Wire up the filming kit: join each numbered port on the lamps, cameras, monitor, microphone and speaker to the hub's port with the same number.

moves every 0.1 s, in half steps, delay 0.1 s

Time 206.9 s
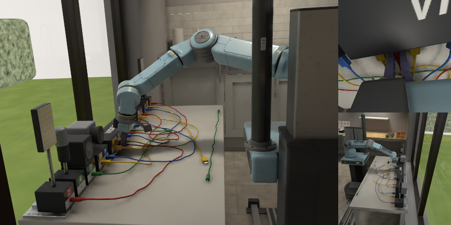C516 R450617550480598503514500599010e532529560

R481500503
R481500503
R485500502
hold
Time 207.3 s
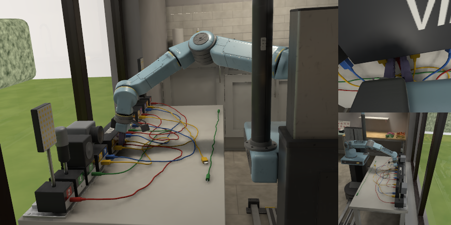C516 R449617550481598502514500599010e531530559

R491500502
R498500501
R502500501
hold
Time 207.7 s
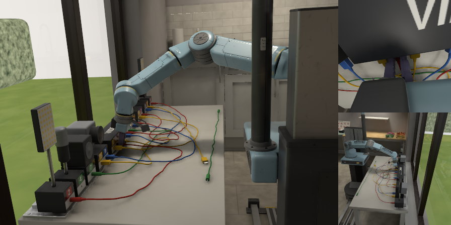C516 R449617550480598503514500599010e531530559

hold
R502500501500500500510
R502500501500500500507
hold
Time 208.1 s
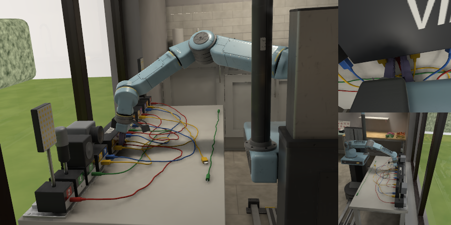C516 R449617550480598503513500599017e531529559

hold
R502498501
R502488499
R506476500
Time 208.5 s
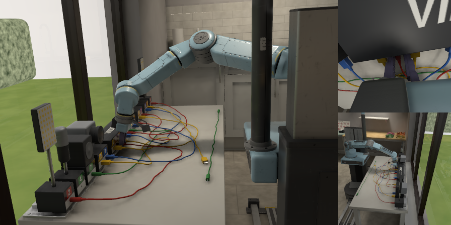C516 R450616550480598503514500599017e532528559

R514464495500496500500
R525458490500488500500
R547462479500472500500
R569474473500454500507e552458539
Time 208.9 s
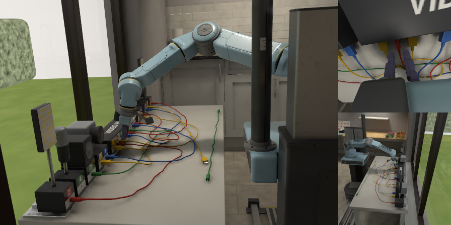C516 R458607547479598500498500600017e537520562

R588488466500440500500e558464545
R597500462500432500500e557472542
R600506459500430500500e554478537
R602506459501428498500e551482534
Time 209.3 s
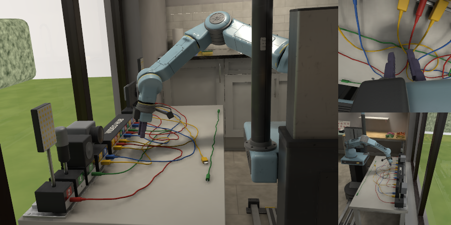C516 R476607539481598491455499589024e549513571

R602506459501428498500e547486531
R604506460498428499500
R606506460499428498500
R604504460501428498500
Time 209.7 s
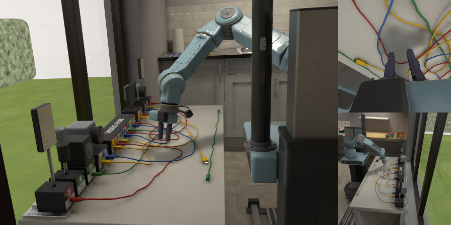C516 R499608531489598483415500553024e559509576

R604504460500428500500e531490515
R601506463500430500500e525494513
R592512467501436498500
R574516470501448498500
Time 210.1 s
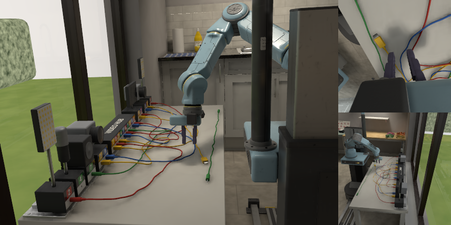C516 R521609522499598480400499504024e564506578

R551520481499464498500
R527520491498482499500
R509518496500494500500
R502514499
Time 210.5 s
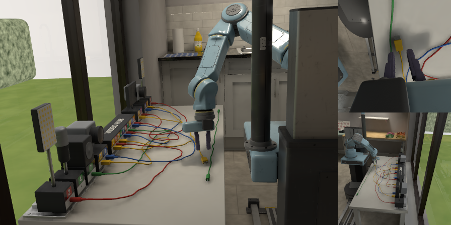C516 R528613519503598480401500486024e563508578

hold
hold
hold
R500508500
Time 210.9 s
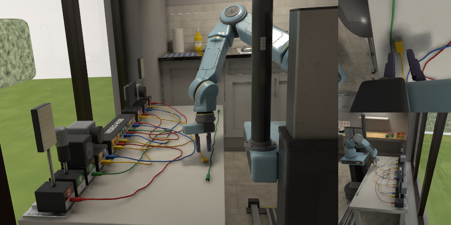C516 R528614519503598480401500486024e562508578

R500516500
R500528500500498500500
R500536500
R502532501
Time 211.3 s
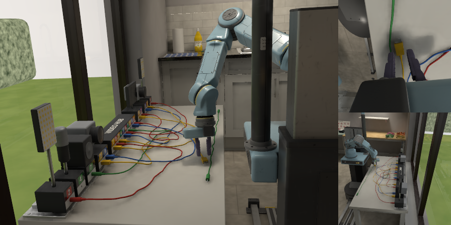C516 R528620519503598480401500485024e559513579

R500522500
R500512500
R500506500500500500475
hold
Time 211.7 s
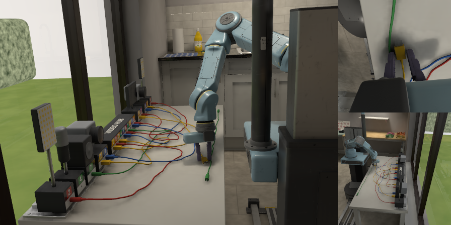C516 R529622519503598480401500485019e558514579

hold
hold
hold
hold
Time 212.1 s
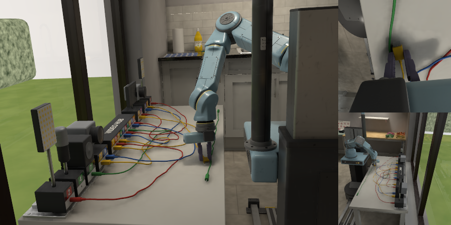C516 R529622519503598480401500485018e558514579

hold
hold
R500492500e507500504
R498476499
R492452500500504500500
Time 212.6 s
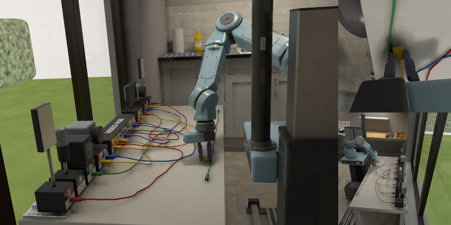C516 R528619520503598480401500485017e560513579

R481430501500512500500
R457420507498528499500
R429424510498544499500
R408442511500556500500e495482486
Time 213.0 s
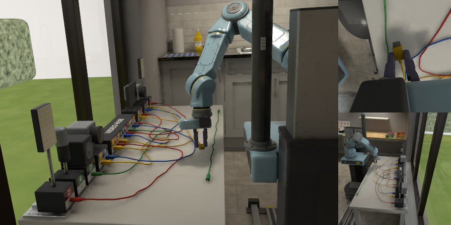C516 R521605521500598479400500501017e565502576

R401462515500566500500
R396482526500570500500
R396496538500570500500
R401504560499570502500
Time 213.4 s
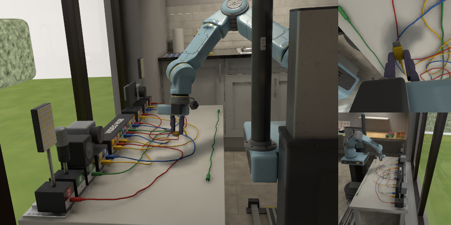C516 R500598525491598482412501548017e559503573

R405504582499572502500
R408506595502572501500e477528500
R410508602502570501500e470534496
R411508607501570502500e469534494
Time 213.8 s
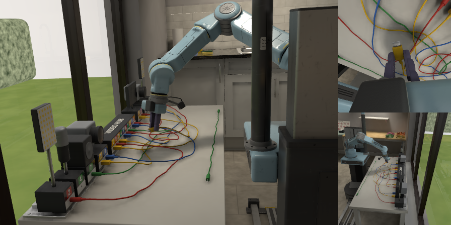C516 R479599543483598489450501587017e553509572

R419506609502570501500
R441506604502564501500
R463506598502556501500
R489512596502540501500
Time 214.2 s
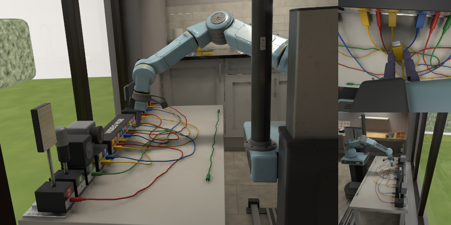C516 R463601566479598499498500600018e547516570

R502518594500522500500
R506528593500510500500
R503536590e506556524
R501540581e501562521
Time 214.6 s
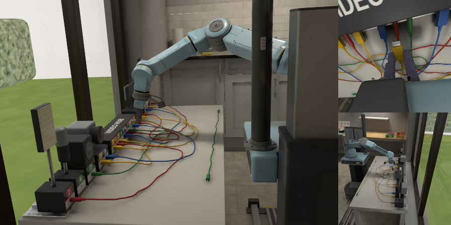C516 R463605586480598503514500599018e548525575

R498540568
R493536540
R490534520
R492524508
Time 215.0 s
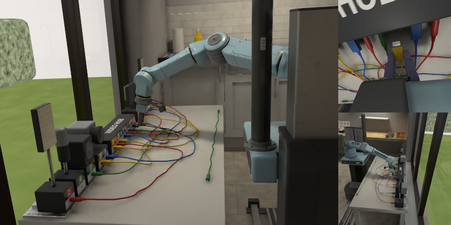C516 R462614598480598502514500599018e546536576

R493514504
R496506501
R498502499
hold
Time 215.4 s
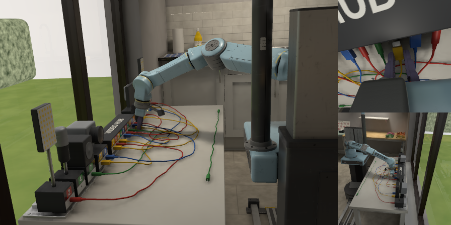C516 R461616599480598503514500599018e544538575

hold
R498500499
R494500498
R492498500
R489498501
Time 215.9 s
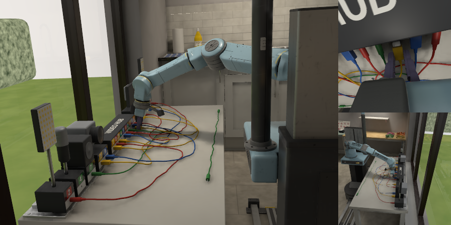C516 R460616599480598503514500599018e543538575

R487500501
R485502500
R485500502
R485500502
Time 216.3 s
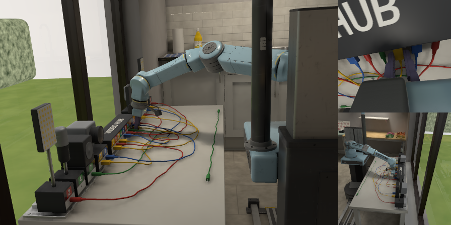C516 R457616599480598503514500599018e540541572

R485500502
R483500502
R483500502
R487500501
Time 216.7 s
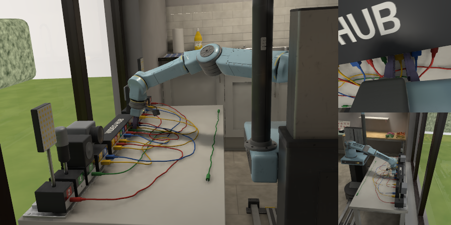C516 R455616600481598502514500599017e538543570

hold
R492500500
R498500499
R502500499
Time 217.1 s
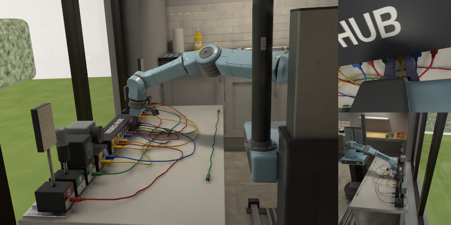C516 R455616600481598503514500599017e539543571

R502500499
hold
hold
R502500499501500498510
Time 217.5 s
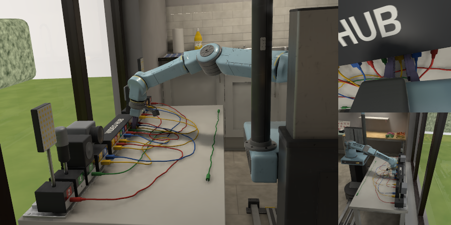C516 R456616600479598503514500599017e539542571

R502500499501500498504
R502492499
R504482501
R509470496500498500500
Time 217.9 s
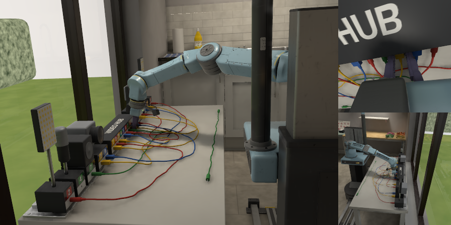C516 R456615599480598503514500599022e540540571

R513460491
R520458479500492500500
R532466459500484500500e541444524
R542480437500476500496
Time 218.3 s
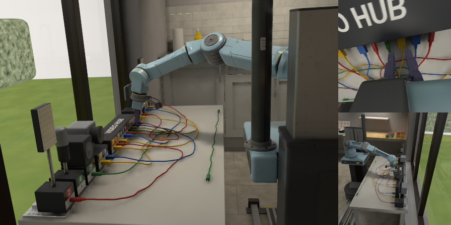C516 R462606592480598502505499600022e546529575

R548494420498468499500
R555502405498462499500
R563504395498458499500
R567504388500456500500e535456507
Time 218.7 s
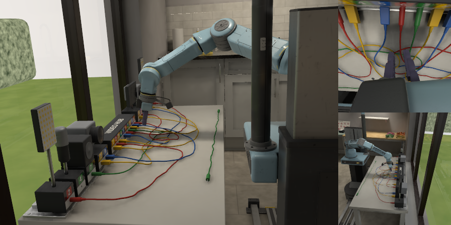C516 R475606571480598496476499597018e555517578

R568504386500456500500
R568504386498456499500
R570506386498456499500
R570506386498454499500e504472486
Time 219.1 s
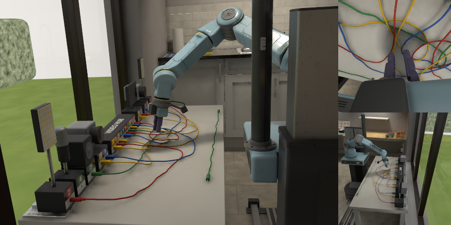C516 R488607549482598490449500586018e559509577

R568504386500454500500e494476482
R568504384500456500500e485478477
R568504384500456500500e479480471
R567506388499456498500
